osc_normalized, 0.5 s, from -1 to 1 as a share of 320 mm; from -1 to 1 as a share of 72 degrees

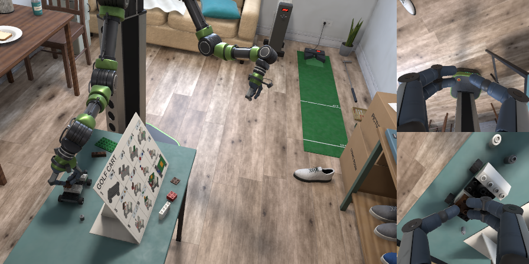R 390 -764 70, 0 -3 -100, 20 98 -3, 11, tips 0 -14 129, 12 14 131, -12 14 131. L 656 150 162, 0 0 -100, 5 -100 0, 20, tips 0 19 129, 12 -18 131, -12 -18 131. Base. Camera 1263 -1220 1142, -42 64 -64, 78 62 10

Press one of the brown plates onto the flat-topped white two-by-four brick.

[0.000, -0.001, -0.012, 0.000, 0.000, 0.000, 1.00, 0.000, 0.000, 0.000, 0.000, 0.000, 0.000, 0.000, 0.000, 0.000, 0.000, 0.000, 0.000, 0.000, 0.000, 0.000, 0.67, 0.000, 0.000, 0.000, 0.000, 0.000, 0.000, 0.000, 0.000, 0.000, 0.000, 0.000, 0.000]
